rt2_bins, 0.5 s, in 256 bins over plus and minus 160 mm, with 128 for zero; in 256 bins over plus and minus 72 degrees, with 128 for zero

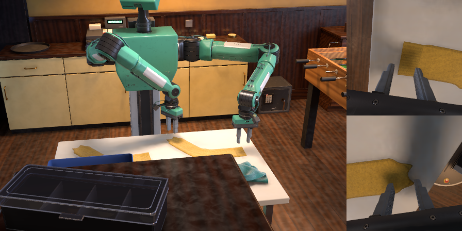R 369 94 60, 1 2 -100, -83 -55 -2, 36. L 548 400 63, 0 -3 -100, -1 -100 3, 36. Base. Camera 2131 -179 954, -90 14 -42, 16 99 -1

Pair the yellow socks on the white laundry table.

0 132 124 96 128 128 130 172 128 127 94 128 128 129 172 128 128 128
